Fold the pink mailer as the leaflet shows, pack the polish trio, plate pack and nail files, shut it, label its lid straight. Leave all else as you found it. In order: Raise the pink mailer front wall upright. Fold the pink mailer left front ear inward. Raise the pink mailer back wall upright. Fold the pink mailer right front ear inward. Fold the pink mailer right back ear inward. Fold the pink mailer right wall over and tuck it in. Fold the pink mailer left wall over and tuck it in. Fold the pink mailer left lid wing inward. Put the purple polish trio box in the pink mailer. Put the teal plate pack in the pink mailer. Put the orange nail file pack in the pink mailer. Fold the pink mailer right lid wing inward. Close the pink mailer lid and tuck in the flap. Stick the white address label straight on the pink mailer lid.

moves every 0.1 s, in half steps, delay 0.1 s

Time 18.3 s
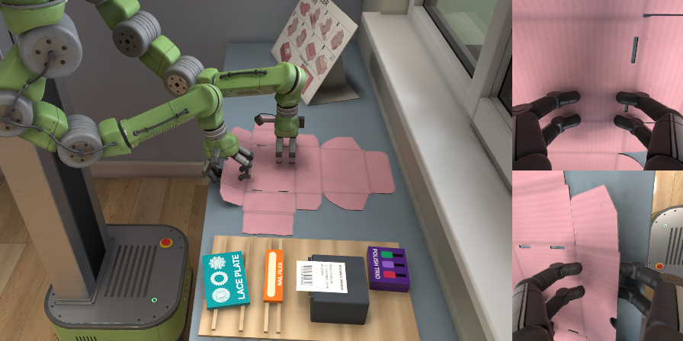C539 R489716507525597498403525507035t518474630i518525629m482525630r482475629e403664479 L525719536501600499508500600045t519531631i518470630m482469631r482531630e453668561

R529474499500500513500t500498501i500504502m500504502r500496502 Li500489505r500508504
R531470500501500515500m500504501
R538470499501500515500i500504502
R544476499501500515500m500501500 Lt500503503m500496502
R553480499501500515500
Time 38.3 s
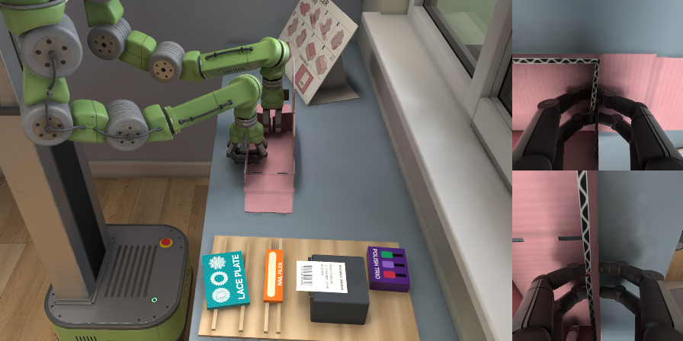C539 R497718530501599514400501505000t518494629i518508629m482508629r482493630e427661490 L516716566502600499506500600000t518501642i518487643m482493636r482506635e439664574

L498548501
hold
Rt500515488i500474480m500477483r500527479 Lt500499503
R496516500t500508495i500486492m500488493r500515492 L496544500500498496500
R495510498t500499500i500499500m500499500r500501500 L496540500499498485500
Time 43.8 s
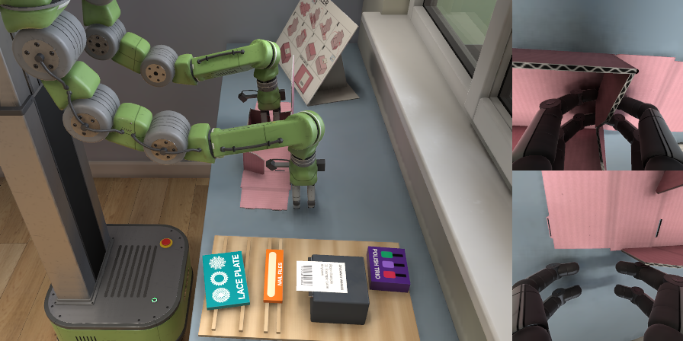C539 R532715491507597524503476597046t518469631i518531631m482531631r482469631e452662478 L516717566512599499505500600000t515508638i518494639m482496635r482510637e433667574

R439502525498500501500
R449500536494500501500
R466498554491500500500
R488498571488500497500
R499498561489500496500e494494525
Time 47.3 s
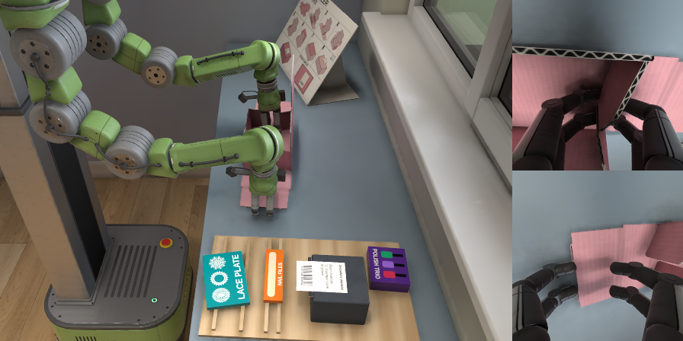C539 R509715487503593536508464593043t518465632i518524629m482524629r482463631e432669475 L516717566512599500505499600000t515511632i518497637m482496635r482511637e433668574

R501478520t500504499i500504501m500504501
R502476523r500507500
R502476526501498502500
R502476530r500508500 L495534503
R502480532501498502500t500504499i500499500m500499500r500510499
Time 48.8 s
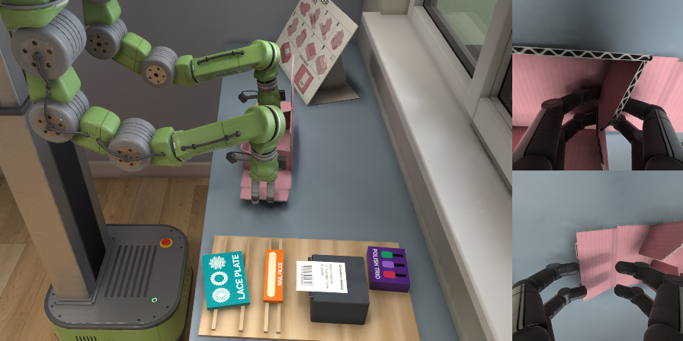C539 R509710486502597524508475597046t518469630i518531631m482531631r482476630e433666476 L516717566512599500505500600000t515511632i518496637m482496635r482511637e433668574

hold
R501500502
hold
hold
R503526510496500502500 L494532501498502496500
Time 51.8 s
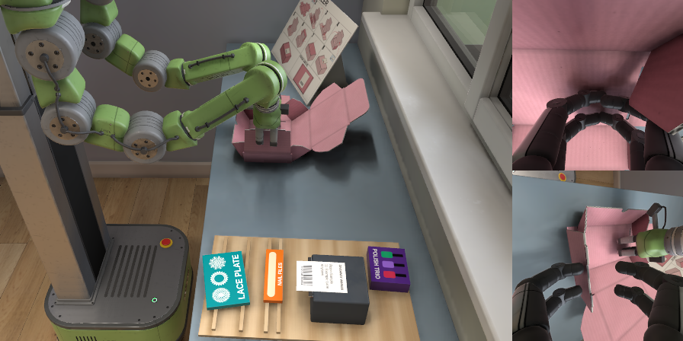C539 R512685522504585552507448585040t518475629i518531631m482531631r482470631e440664482 L516717567523597499506499600000t518510622i518504634m482498635r482508638e426671575

Rt500496501
Rt500497501
Rt500497501
hold
hold
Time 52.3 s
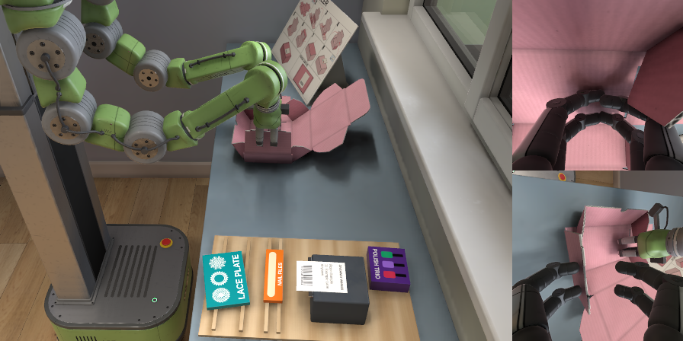C539 R512685522504585552507448585046t519469631i518531631m482531631r482469631e439664482 L516716567522597500506499600000t517509623i518502637m482498635r482508638e427671575

Rt499500500 L495508498
L489508496497500499500
L489516496
L493528499
R496494464 L494532501
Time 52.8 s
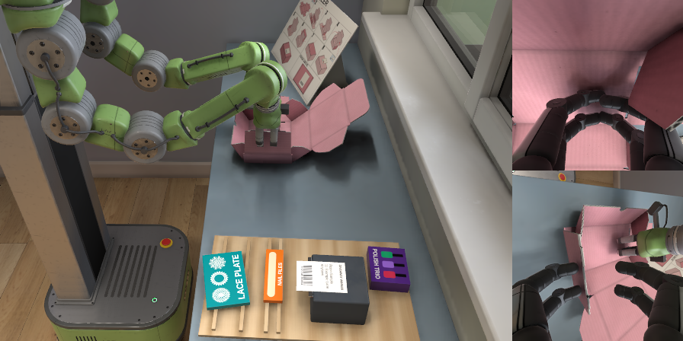C539 R512685522504585552507448585047t518468631i518531631m482531631r482469631e439664482 L515717566523597499506500600000t518509623i518503636m482498635r482508638e426671575

R493490417t500501500
R490500389
R490516380
R491534386500498500500 L492526502498498501500
R492544406
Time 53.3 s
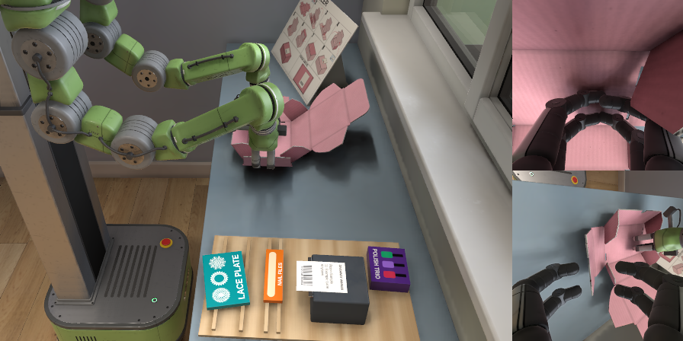C539 R509686496505585553507447584046t518469631i518531631m482531631r482469631e436662475 L515717566523597499506500600000t518509621i518503634m482498635r482508638e426671575

R495528449 L493526504498500501500
hold
R501500502
hold
R499500503500500500500 L501500502500500500500
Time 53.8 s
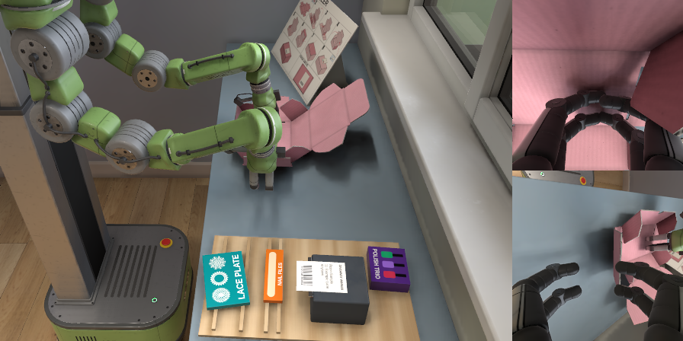C539 R508691487504585553507447585046t518469631i518531631m482531631r482469631e435663471 L515717566523597499505500600000t518509621i518503634m482498635r482508638e426671575

hold
hold
hold
hold
L492508502
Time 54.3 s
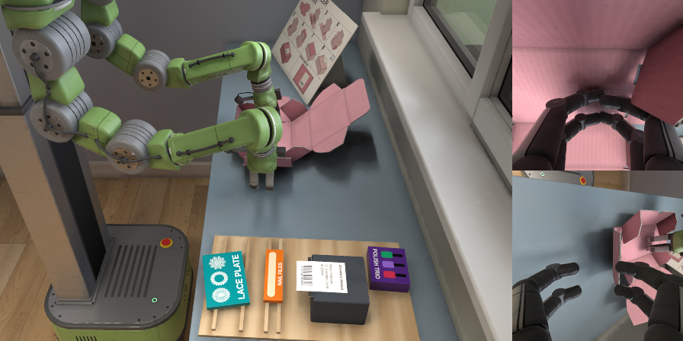C539 R508692487504585553507447584046t518469631i518531631m482531631r482469631e435663471 L516716566523597499506500600000t517509623i518502637m482498635r482508638e427671575

L488510503
L490520503498500501500
R498504496 L492532502
R498536472 L493532504
R498568459
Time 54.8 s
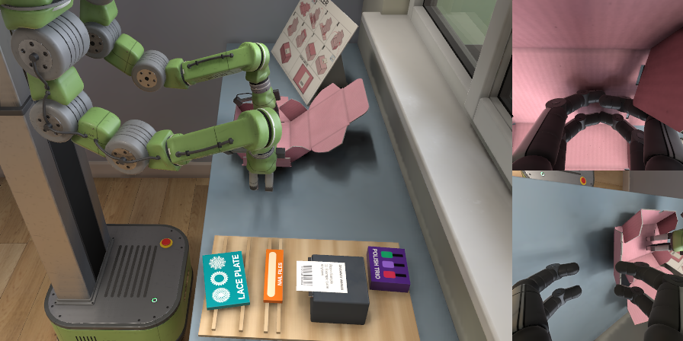C539 R508693486505585553506447584046t518469631i518531631m482531631r482469631e434663471 L515717566523597498506500600000t518509622i518503634m482498635r482508638e426671575

R501564497
R504540549
R505508578
R503494556
hold
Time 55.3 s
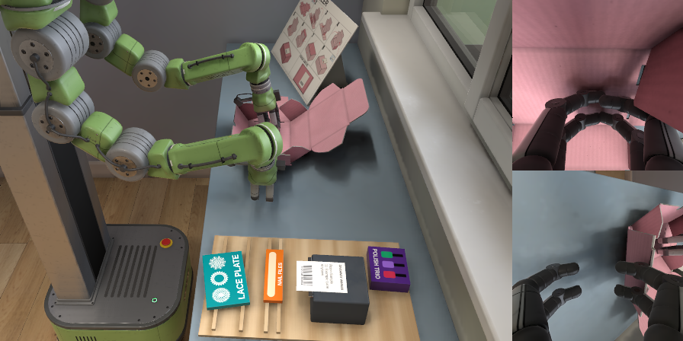C539 R509703492504585553506447585046t518469631i518531631m482531631r482469631e433669473 L515717566523597499505500600000t518509621i518503634m482498635r482508638e426671575

hold
R501500502 L500500500500500500500
hold
hold
hold
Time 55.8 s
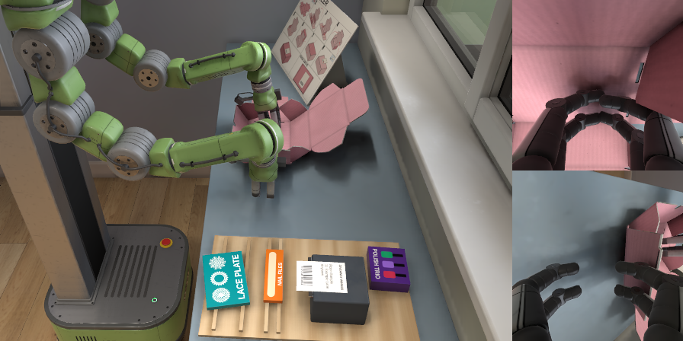C539 R509704493504585553507447584046t518469631i518531631m482531631r482469631e433670473 L516716566522598499505500600000t517509623i518502637m482498635r482508638e427670575

hold
L493508504
L492510506
L492520506
R498496510 L493532504
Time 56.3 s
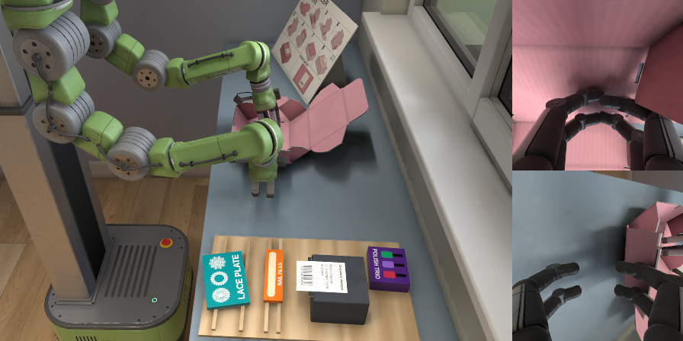C539 R509703493504585553507447584046t518469631i518531631m482531631r482469631e433669473 L515716566523597498505500600000t517509623i518501637m482498635r482508638e426671575

R502482555 L493532504
R507468601498500501500
R510470611
R507482597
R506504573 L492528506
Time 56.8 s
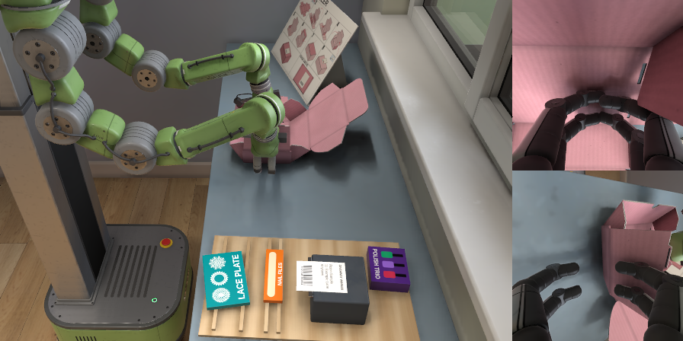C539 R510698512504585552507448585046t518469631i518531631m482531631r482469631e435669478 L515717566523597499505500600000t518509622i518502634m482498635r482508638e426671575

R503510538
hold
hold
L501500502
hold
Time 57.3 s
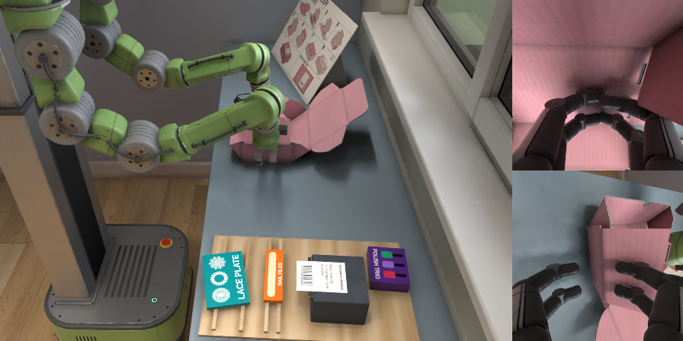C539 R511699519504585553507447585046t518469631i518531630m482531631r482469631e436670481 L515717566523597499505500600000t518509622i518502635m482498635r482508638e426671575

hold
hold
hold
L492508502
R499500503 L488510503
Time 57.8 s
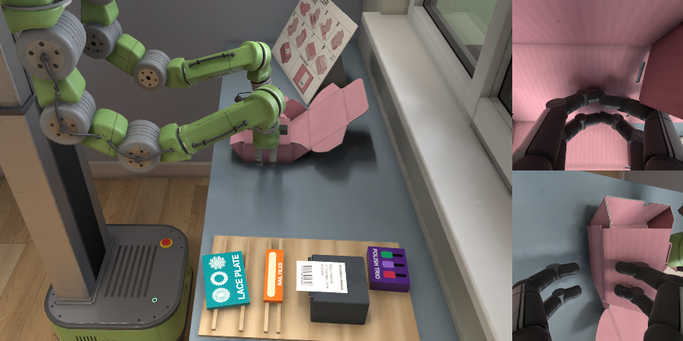C539 R511699520504585553507447585046t518469631i518531630m482531631r482469631e436670481 L516716566523597499505500600000t517509623i518502637m482498635r482508638e427670575

L490520503
R499500503 L492532502
R499506512 L493532504500500500500
R502512521
R502512517
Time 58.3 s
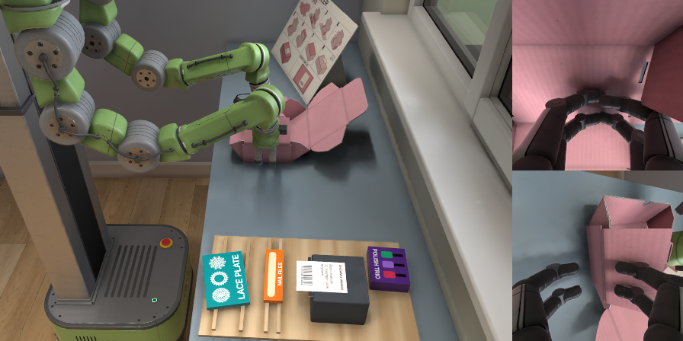C539 R511700521504585553507447585046t518469631i518531630m482531631r482469631e436670482 L515717566524597499505500600000t518509622i518503634m482498635r482508638e426671575

R502506508i500501501
hold
hold
R490502469t501501500i500498501m500497500r500503500
R481502438t501504499i500495500m500495500r500505500
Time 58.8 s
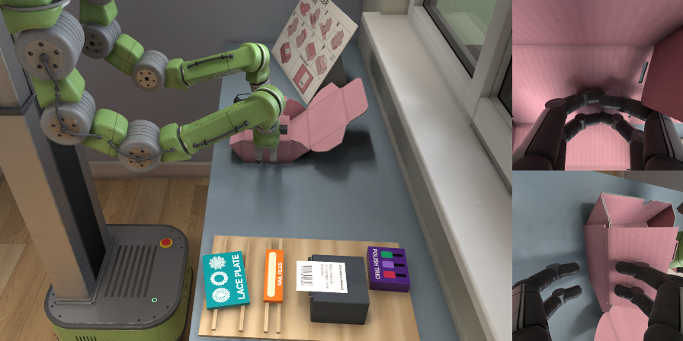C539 R511701522504585553507447585046t518469631i518531631m482531631r482469631e436671482 L515717566523597499505500600000t518509621i518503634m482498635r482508638e426671575

R477500426
R474498428t500502500i500499500m500499500r500501500
R455496435492492497500t500504499i500495498m500495498r500505498
R431492449484482490500t500507498i500490496m500490496r500510496
R402486481475468485500t500509496i500487494m500487494r500513494
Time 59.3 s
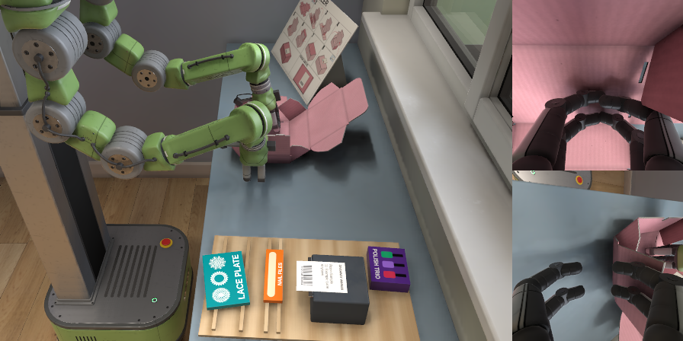C539 R501700502504587550502450587035t519474630i518525630m482525630r482475630e428671477 L515717566523597499505500600000t518509621i518503634m482498635r482508638e426671575

R385482510467458483500t500499501i500503502m500503502r500497502
R392482530466452485500
R412484539466448490500m500509504
R441490549471444490500r500496501e459456498 Le487512502
R469496560478442486500i500501500e481468498 Le487514502
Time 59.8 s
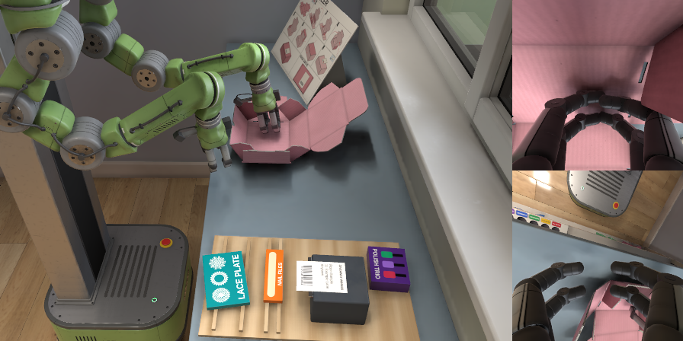C539 R475696506503597524460479589034t519475631i518525631m482525631r482475631e405666479 L515717566523597499505500600000t518509621i518502634m482498635r482508638e426671575

R490502567485442483500
R506504571490442480500
R516504574489442483500
R522504576487442486500
R523504578485442487500
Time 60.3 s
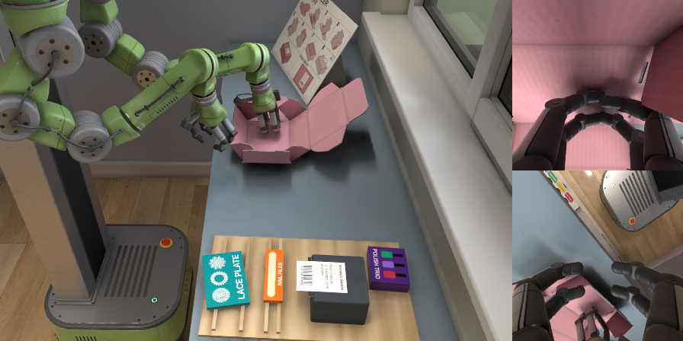C539 R475697524508599513416500555035t519474631i518526631m482526631r482474631e406663481 L515717566523597499505500600000t518509621i518503634m482498635r482508638e426672575

R522504576487442486500
R523506575488442488500
R521506570488446488500
R513502545492468493500
hold
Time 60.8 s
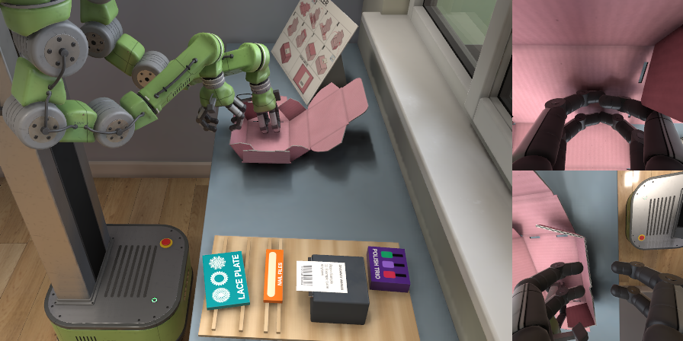C539 R481699543514599505401514505035t519474631i518526631m482526631r482474631e416660491 L515717566523597499505500600000t518509621i518502634m482498635r482508638e426671575

hold
R502500499502500499500
hold
hold
R513514498501500502500
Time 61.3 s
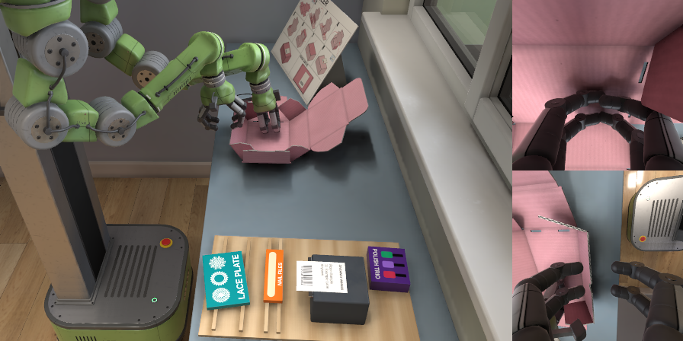C539 R481699544515599505401515504035t519474631i518526631m482526631r482474631e417660492 L515717566523597499505500600000t518509621i518502634m482498635r482508638e426671575

R526530494504500503500
R527542491504500503500
R525546492504500503500
R530548497504498505500
R537546498505498506500
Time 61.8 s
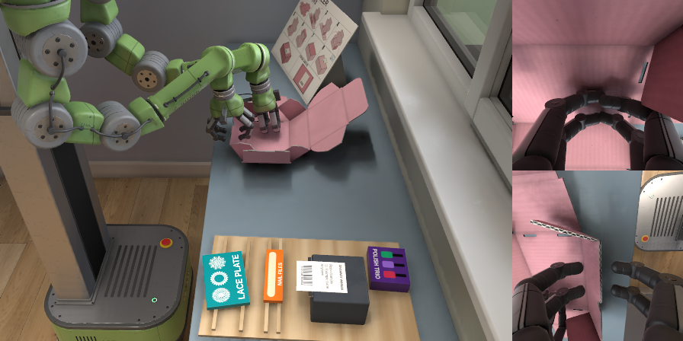C539 R487708542512599508401511504035t519474631i518526631m482526631r482474631e420663492 L515717566523597499505500600000t518509621i518502634m482498635r482508638e426671575

R526528498504500505500
hold
hold
hold
hold
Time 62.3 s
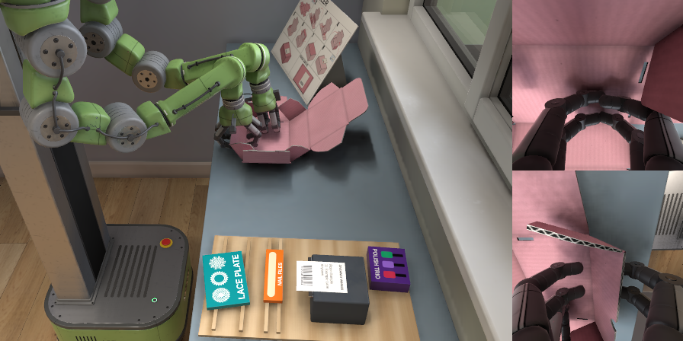C539 R491713542509599510400509503035t519474631i518526631m482526631r482474631e423665493 L515717566523597499505500600000t518509621i518502634m482498635r482508638e426671575

hold
R498500501
hold
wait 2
R508510503503500501500t500506500i500495500m500495500r500505500
R515520504507500501500
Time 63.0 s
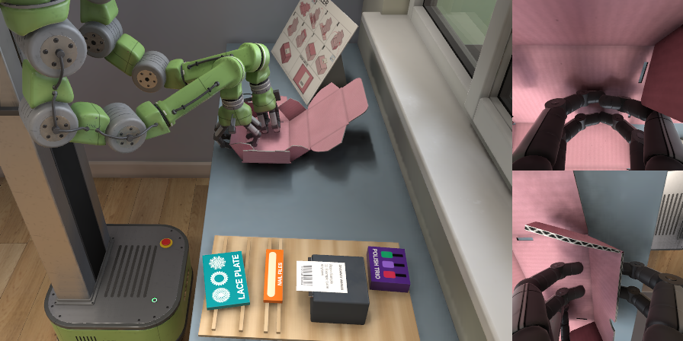C539 R491713542509599510400509503035t519474631i518526631m482526631r482474631e423665493 L515717566523597499505500600000t518509621i518502634m482498635r482508638e426671575

R515524504i500495500m500495500r500505500
R510518502i500495500m500495500r500505500
R504512500t500501500i500495500m500495500r500505500
R503506501t500502500i500495500m500495500r500505500
Rt500503500i500495500m500495500r500505500
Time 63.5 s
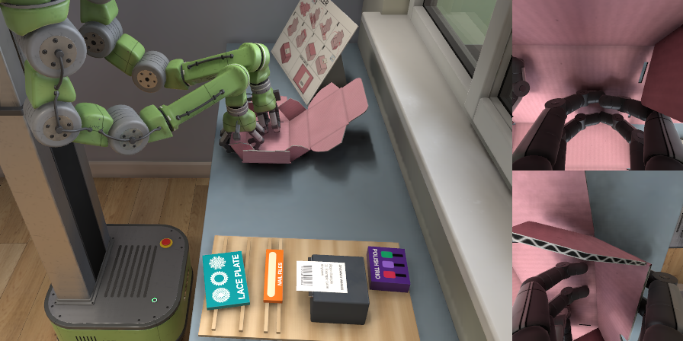C539 R494718542508599513400508504022t519481631i518519631m482519631r482481631e424667493 L515717566523597499505500600000t518509621i518502634m482498635r482508638e426671575

R501500502t500503500i500495500m500495500r500505500
Rt500504500i500495500m500499500r500505500
R501500502499500503500t500504500i500495500r500505500
R501500502500500504500t500504500i500499500m500501499r500505500
R503500501500500504500t500504500i500501500r500505500
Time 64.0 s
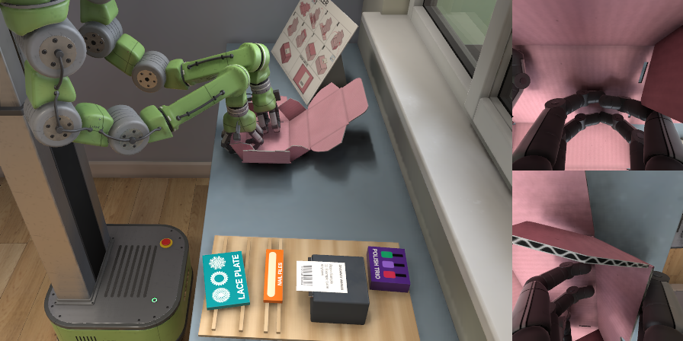C539 R494718542508599513400507504011t519485631i518512631m482515631r482488631e425667493 L515717566523597499505500600000t518509621i518502634m482498635r482508638e426671575

Rt500504500r500505500
Rt500504500i500500499r500505500
Rt500504500
Rt500504500
R501500502501500502500t500504500 L491526504
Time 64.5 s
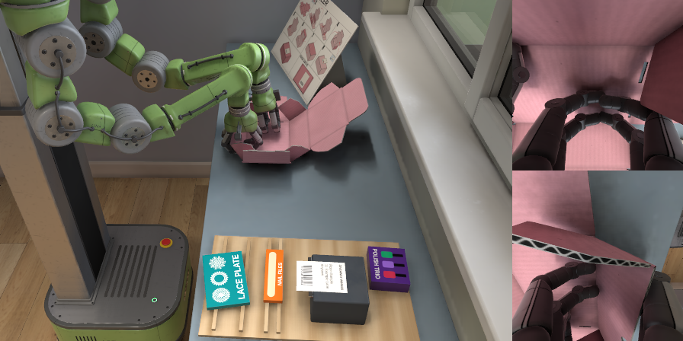C539 R494718542506599513400506504006t519491631i518514631m482517631r482495631e426666494 L515717566523597499505500600000t518509621i518502634m482498635r482508638e426671575

R499500503t500502498i500494497m500495498r500505497 L495516503
R499502503500500504500t500508493i500483490m500483491r500515489 L496504500499500498500
R499502503501500506500t500515487i500474481m500474482r500523480 L500488496499500498500
R501500502501500506500t499516486i500473479m500473480r500526477 L504474494
Rt499515488i500476482m500477484 L503478496i500498502
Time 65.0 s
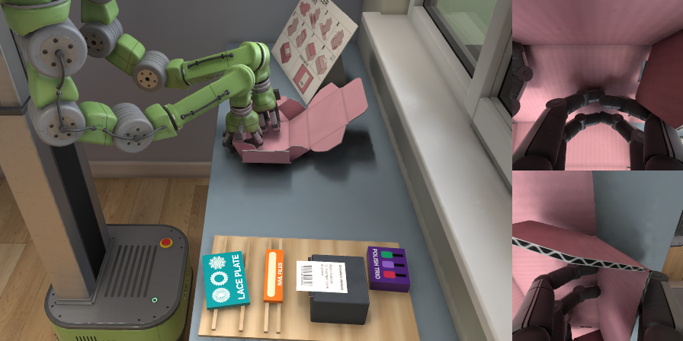C539 R494718543503599514400503504000t519495629i518510629m482512628r482497629e427666494 L516716565523597499506500600000t517509623i518501638m482498635r482508638e426671575

Ri500476483m500478485
Rt501514489 L499498498500500500500
L499498498
hold
R499498498500500500500
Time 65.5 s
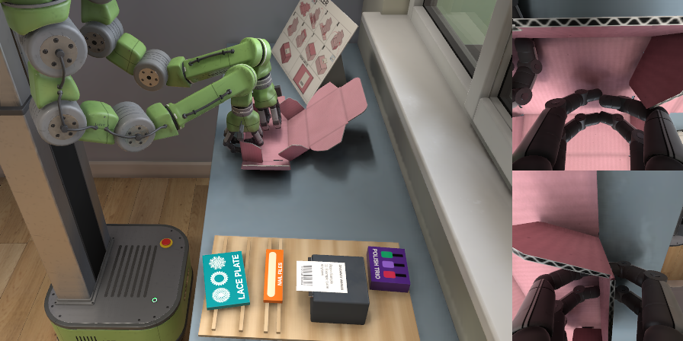C539 R495718543502599514400502504000t519496629i518510629m482512628r482496630e428665494 L516713565523597499505500600000t517509623i518499640m482498635r482508638e427670575

L499498498
R499502498 L499494498
L500492500
hold
L499498498501500502500
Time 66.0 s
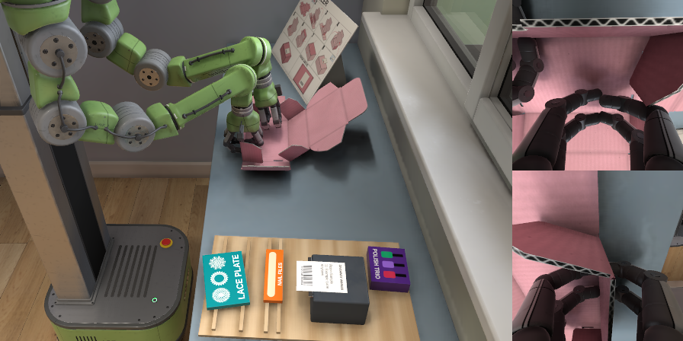C539 R495718543503599514400502503000t519496629i518510629m482511628r482496630e428665494 L516712565523597499506500600000t517509623i518499640m482498635r482508638e428670575

Rm500478485r500526476
L499500498500500500500
L498496501t500501504i500492493m500496496r500498492
R499500498501500502500 L498468501t501509508i500484491m500484496r500510493
R499500498502500504500 L497438499t501515508i500479492m500479497r500516493
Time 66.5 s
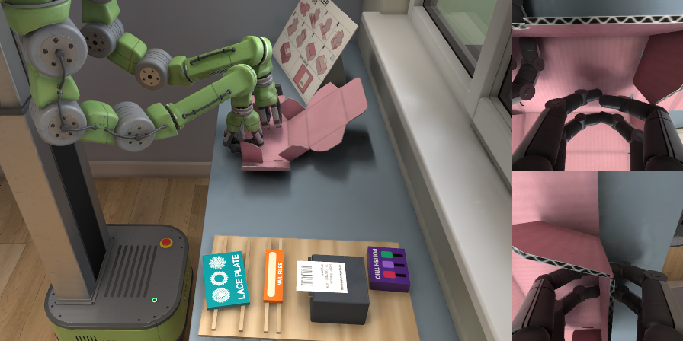C539 R495718543503599514400502503000t519496629i518510629m482511628r482496630e428665494 L516712565522597499506500600000t517509624i518498639m482497634r482508637e428669574

L499426498t501518504i500478496m500477499r500521497
R499500498 L504430503500500504500t501517503i500479502m500479503r500521502
L516448514501498515500t500514507i500480510m500480510r500519510
R501500497 L525470523502496521500t500517515i500486514m500486514r500513514
R500502487m500479486r500527475 L518488518501496515500i500491511m500491511r500508511
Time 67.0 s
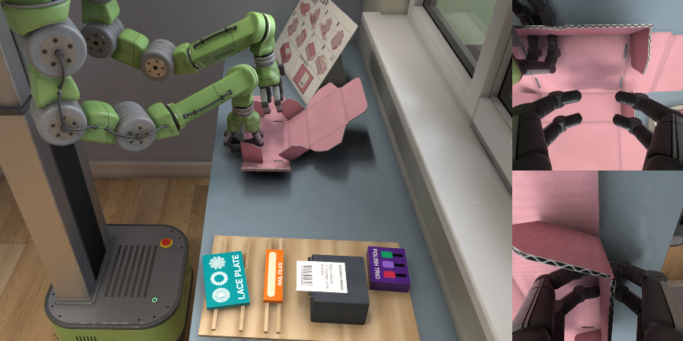C539 R495718542501599514400501503000t519496629i518510629m482511628r482496630e428665494 L518695566518598499505500600049t519533634i518468634m482467635r482533634e435660574

R499500471 L505494506i500494507m500494507r500506507
R496500455 L497498499501500502500m500497503
R495502444
R498502450
R499502462499502503500
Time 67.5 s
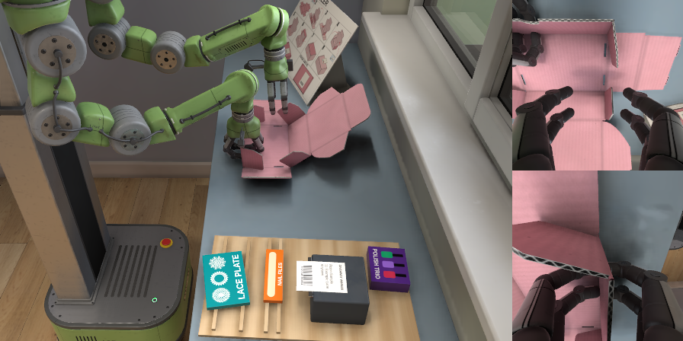C539 R495718534501599514400501503000t519496629i518511629m482512629r482497630e425666491 L520694569510599500503500600073t518545647i518456647m482455647r482545647e441656575

R499508480
R499514494
R498520496
R498526496
Ri500475482m500477484r500525479
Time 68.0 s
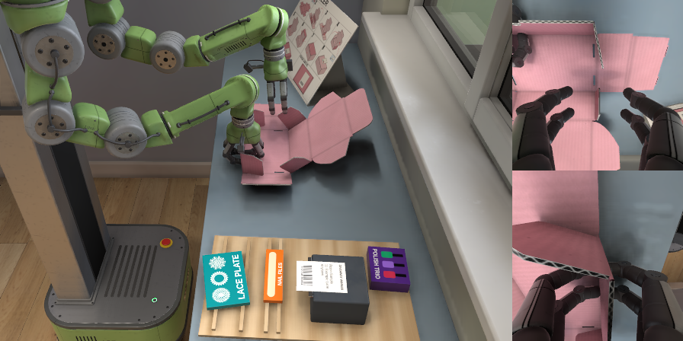C539 R495718529501599514400501503000t519496628i518511629m482512628r482497629e425666489 L520694569510599500503500600073t518545647i518456647m482456647r482545647e441656574

hold
hold
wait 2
L501498497
hold
hold
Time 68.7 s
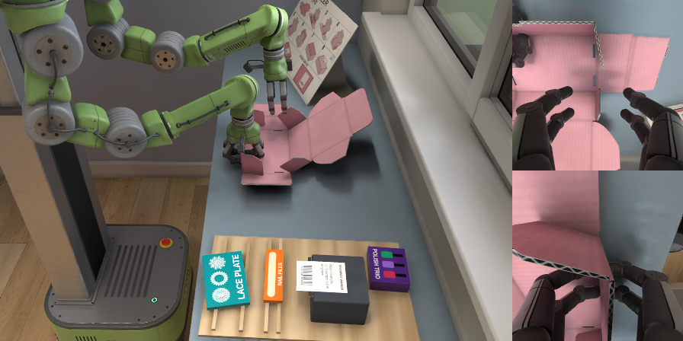C539 R495718529501599514400501503000t519496628i518511628m482512628r482497629e425666489 L520693569511599500503500600073t518545647i518456647m482456647r482545647e441656574

hold
L502528499
L500556500500498500500
L498566501
L498560501500498500500
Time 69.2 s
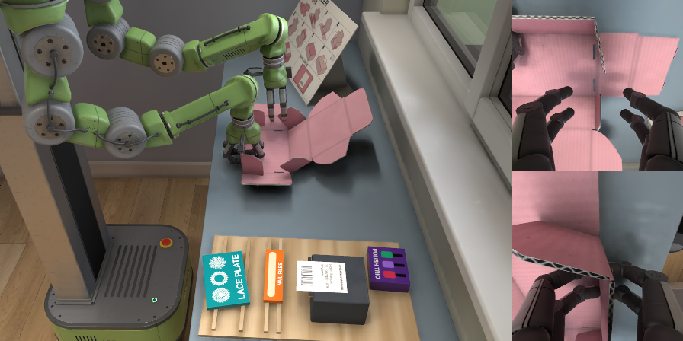C539 R495718529501599515400501503000t519496628i518511628m482512628r482497629e425666489 L519701568510599500503500600073t518545647i518456647m482456647r482545647e440659574

L498538501
hold
hold
hold
Lm500516500r500484500
Lm500512502r500488502
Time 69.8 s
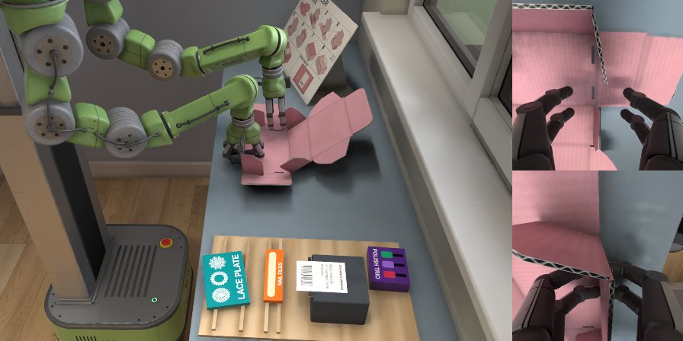C539 R495718529501599514400501503000t519496628i518511628m482512628r482497629e425666489 L519708569510599500502500600073t518545647i518456647m482456647r482545647e438663575

Lm500518498r500482498
Lm500518497r500482497
Lm500518496r500482496
Lm500517495r500483495
Lm500517494r500483494
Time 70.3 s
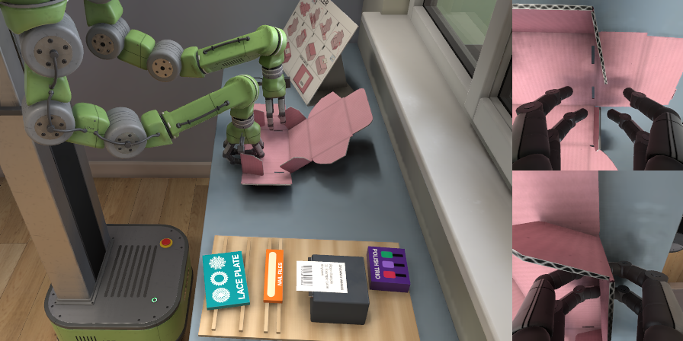C539 R495718529501599514400501503000t519496628i518511628m482512628r482497629e425666489 L519708569510599500502500600073t518545647i518456647m482480645r482520645e438663575

Lm500516493r500484493
Lm500516492r500484492
Lm500515491r500485491
Lm500515491r500485491
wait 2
L496500497
